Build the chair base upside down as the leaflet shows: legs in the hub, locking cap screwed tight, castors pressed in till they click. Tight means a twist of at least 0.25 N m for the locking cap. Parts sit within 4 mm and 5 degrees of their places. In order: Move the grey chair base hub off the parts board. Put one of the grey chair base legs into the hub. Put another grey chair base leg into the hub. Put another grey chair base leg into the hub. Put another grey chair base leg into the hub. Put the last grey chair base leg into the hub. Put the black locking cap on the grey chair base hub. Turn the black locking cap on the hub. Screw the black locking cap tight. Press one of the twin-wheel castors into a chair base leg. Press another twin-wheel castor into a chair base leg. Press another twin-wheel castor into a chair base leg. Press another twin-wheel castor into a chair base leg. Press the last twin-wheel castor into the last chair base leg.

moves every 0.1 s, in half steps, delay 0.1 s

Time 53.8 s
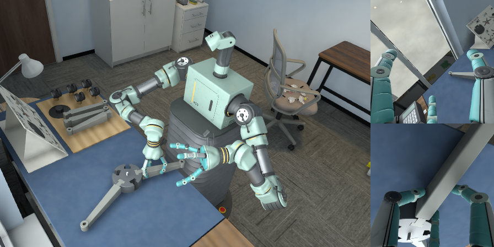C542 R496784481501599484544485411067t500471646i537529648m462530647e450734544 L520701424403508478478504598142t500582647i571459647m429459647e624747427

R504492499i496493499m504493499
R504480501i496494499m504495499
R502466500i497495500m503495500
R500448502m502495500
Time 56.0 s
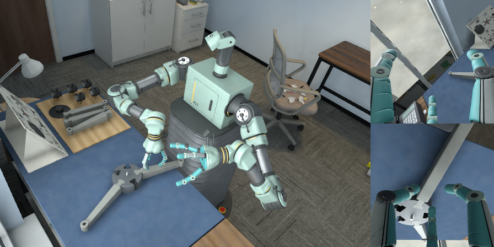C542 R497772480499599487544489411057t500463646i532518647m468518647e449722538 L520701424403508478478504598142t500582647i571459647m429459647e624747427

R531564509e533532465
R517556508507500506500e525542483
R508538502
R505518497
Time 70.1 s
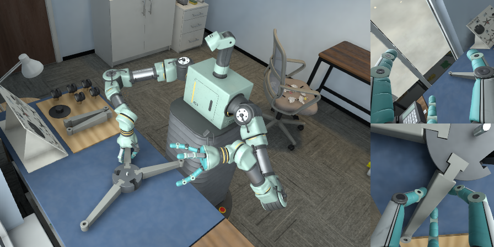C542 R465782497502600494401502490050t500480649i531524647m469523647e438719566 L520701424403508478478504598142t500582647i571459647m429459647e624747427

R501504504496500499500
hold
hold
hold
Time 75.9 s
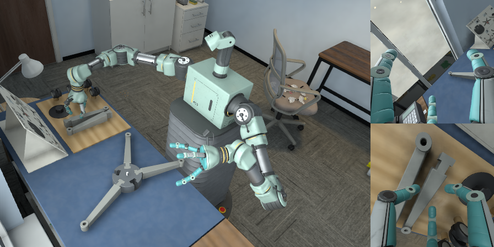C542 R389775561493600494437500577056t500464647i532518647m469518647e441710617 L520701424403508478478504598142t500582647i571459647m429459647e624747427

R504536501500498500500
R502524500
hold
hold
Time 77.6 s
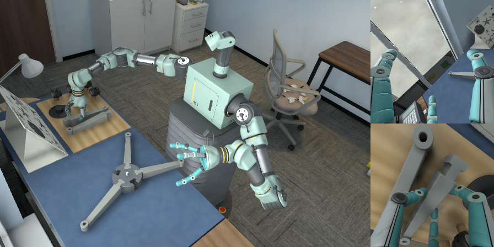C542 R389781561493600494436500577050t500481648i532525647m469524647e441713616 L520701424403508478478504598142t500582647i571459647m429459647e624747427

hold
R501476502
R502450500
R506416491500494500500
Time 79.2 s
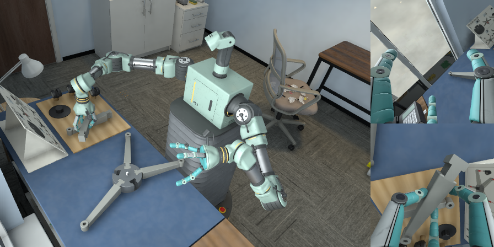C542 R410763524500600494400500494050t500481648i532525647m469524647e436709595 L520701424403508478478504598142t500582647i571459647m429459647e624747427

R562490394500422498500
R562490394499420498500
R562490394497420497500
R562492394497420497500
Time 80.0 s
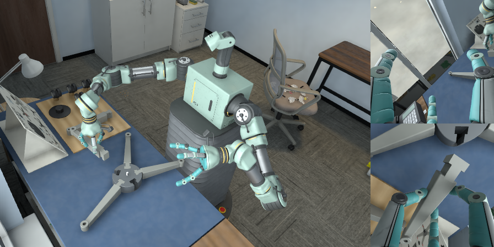C542 R428762491507600496439501421050t500481648i532525647m469524647e437711564 L520701424403508478478504598142t500582647i571459647m429459647e624747427

R561494399496424499500
R548514421496440499500
R532532450498460500500
R516534477
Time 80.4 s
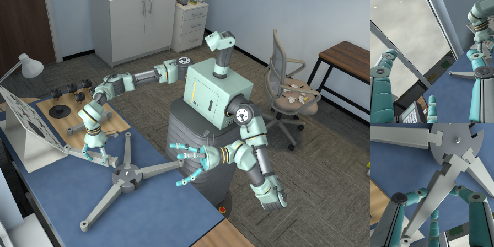C542 R437762475509600498473500404050t500481648i532525647m469524647e443712547 L520701424403508478478504598142t500582647i571459647m429459647e624747427

hold
hold
hold
hold
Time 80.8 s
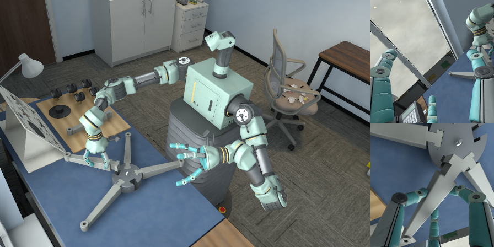C542 R438766473510600498478500402050t500481648i532525647m469524647e445715544 L520701424403508478478504598142t500582647i571459647m429459647e624747427

hold
R501496502
hold
R499496504
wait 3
R503504507497498503500e501516502
R504512507494498507500
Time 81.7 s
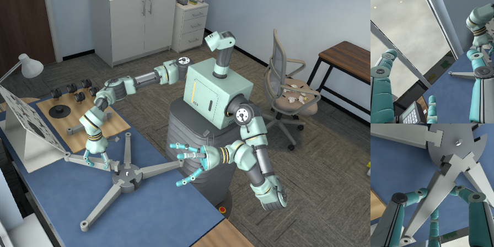C542 R438766473509600498478500402050t500481648i532525647m469524647e445716544 L520701424403508478478504598142t500582647i571459647m429459647e624747427

R504518507496498509500
R503518505496500509500
R503520503498500508500
R503522503501500506500
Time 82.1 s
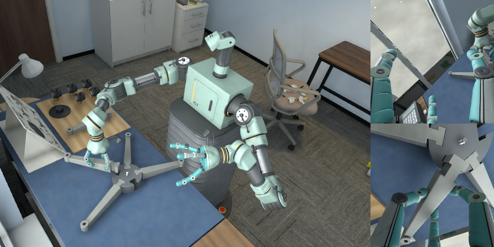C542 R438769474506600496479497402050t500481648i532525647m469524647e445719546 L520701424403508478478504598142t500582647i571459647m429459647e624747427

R503526503
R501530502501500504500
R501534502
R501536504500500502500
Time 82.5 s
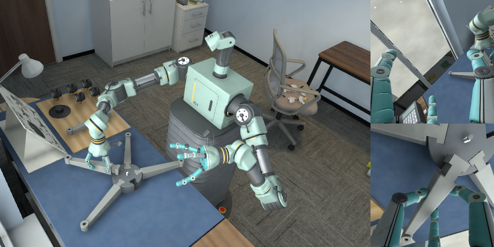C542 R439773474504600496479497402050t500481648i532525647m469525647e445722546 L520701424403508478478504598142t500582647i571459647m429459647e624747427

R501532502
R499530504499500498500
R499526504499500496500
R499520504499500496500
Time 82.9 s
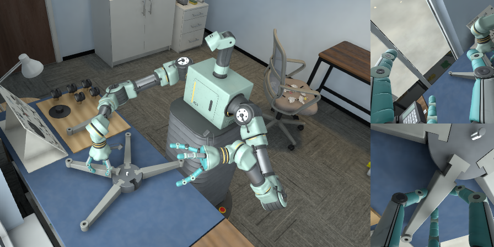C542 R439779474503600496479497402050t500481648i532525647m469525647e446725546 L520701424403508478478504598142t500582647i571459647m429459647e624747427

R500516502499500496500
R500510502499500496500
hold
hold
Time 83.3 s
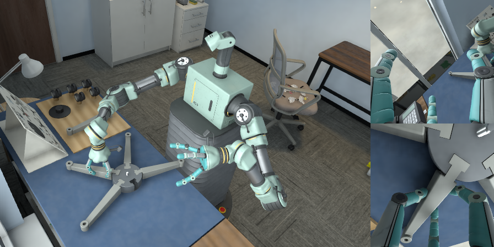C542 R439783474506600496479497402050t500481648i532525647m469525647e447728546 L520701424403508478478504598142t500582647i571459647m429459647e624747427

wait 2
R500498502t500508497i499496500m501496500
R498498501t500501500i499500500m500500501
R496498501t500498500i501501500m498501500
R494498499t500497500i503501500m497501500
R494498499t500497499i504501500m496502499
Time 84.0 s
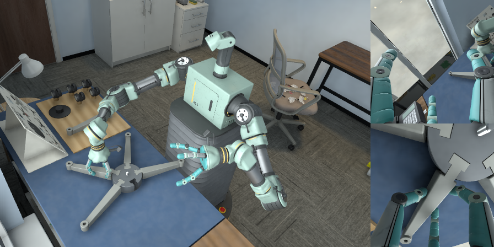C542 R438783473507600496479497402052t500479648i532526647m469525647e447728545 L520701424403508478478504598142t500582647i571459647m429459647e624747427

R496492499t500490499i507502500m493502500
R498480500t500482498i505499500m495498500
R500464502t500486499i502496500m498496500
R503448503t500494499i498494500m502494500
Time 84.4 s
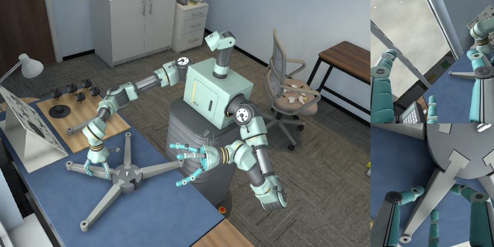C542 R437782473507600496479497402066t500469647i538527647m463527647e447727545 L520701424403508478478504598142t500582647i571459647m429459647e624747427

R507438504i496494500m505495500
R510438502t500502500i495495500m506495500
R512448501i495496500
R510464500
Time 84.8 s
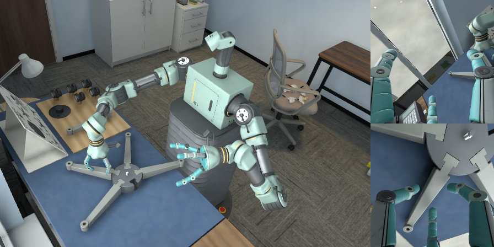C542 R438774473507600496479497402063t500463646i535521647m466520647e446722545 L520701424403508478478504598142t500582647i571459647m429459647e624747427

hold
hold
hold
hold
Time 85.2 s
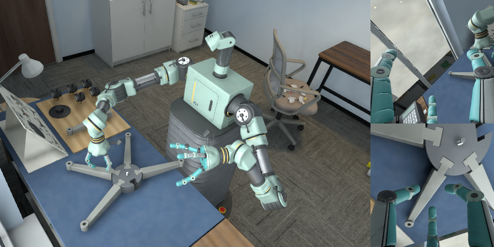C542 R439770473507600496479497402057t500464647i532519647m468519647e445719545 L520701424403508478478504598142t500582647i571459647m429459647e624747427

R496496524499494506500
R491494547497488512500
R480492584495478519500
R474492611492470527500e464520617
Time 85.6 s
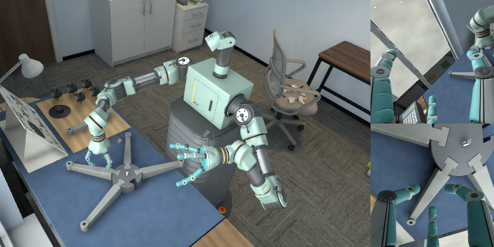C542 R438770476503600495483496402057t500464647i532518647m468519647e444720547 L520701424403508478478504598142t500582647i571459647m429459647e624747427

R468490636490462533500e466524644
R466490650492458535500e474528662
R464488658495456532500
R462488661498456526500
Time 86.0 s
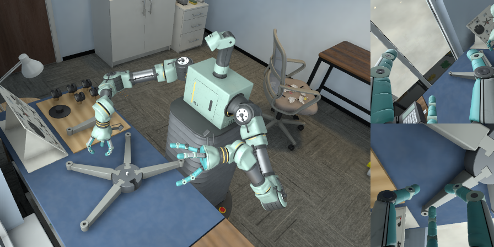C542 R433769496488599489504490401057t500464647i532518647m468519647e439723568 L520701424403508478478504598142t500582647i571459647m429459647e624747427

R460490661502454517500
R460490661506454508500
R458488659511454496500
R458488659518454486500
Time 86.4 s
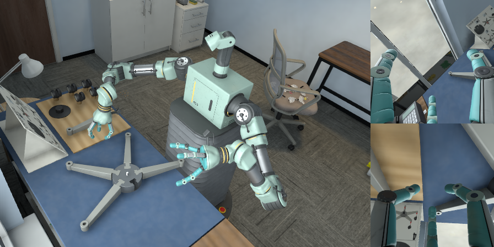C542 R426767520482597486528492405057t500464647i532518647m468519647e438724595 L520701424403508478478504598142t500582647i571459647m429459647e624747427

R456486658522454476500
R457488656527454472500
R459490648528456470500
R464496633525458471500
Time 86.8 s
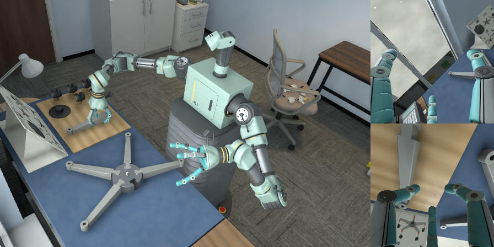C542 R419766545496600495550498414057t500464647i532518647m468518647e441719613 L520701424403508478478504598142t500582647i571459647m429459647e624747427

R474514599517470479500
R485530562511480486500e507514512
R495530530
R499520512
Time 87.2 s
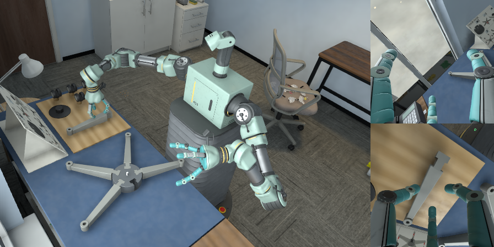C542 R416769560507600505563499423057t500464647i532518647m468518647e443716620 L520701424403508478478504598142t500582647i571459647m429459647e624747427

hold
hold
hold
hold
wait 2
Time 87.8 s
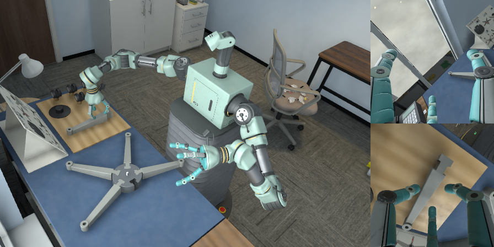C542 R415771561508600506564500423057t500464647i532518647m468519647e444718620 L520701424403508478478504598142t500582647i571459647m429459647e624747427

R502496499
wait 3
R502514500
R502530500500500502500
R502542500
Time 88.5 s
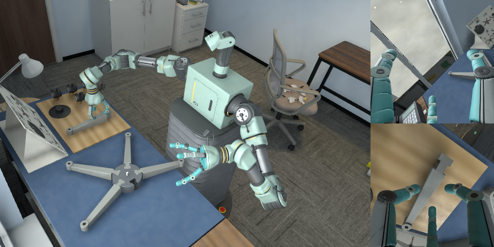C542 R415771561508600506564500423057t500464647i532518647m468519647e444718619 L520701424403508478478504598142t500582647i571459647m429459647e624747427

R502544500
R502540500
R503534503
R501522502
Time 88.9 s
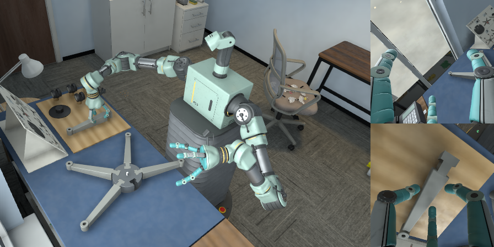C542 R415778561507600506564500423057t500464647i532518647m468519647e444722619 L520701424403508478478504598142t500582647i571459647m429459647e624747427

R501512502
hold
hold
hold
